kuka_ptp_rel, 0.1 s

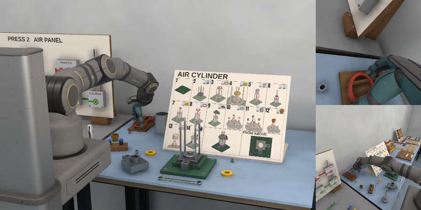R joints -3 80 -22 39 65 48 -76, 685 30 826, 0 0 -100, 76 65 0, 63, tips 13 -4 105, 17 69 105, 4 73 105. Torso joints 582. Base. Camera -976 -688 1414, 90 34 -27, 35 -94 -2

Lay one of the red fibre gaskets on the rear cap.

GRIP(60.9)
SET_index({index_x -0.4, index_y -1.5, index_z 0.0})
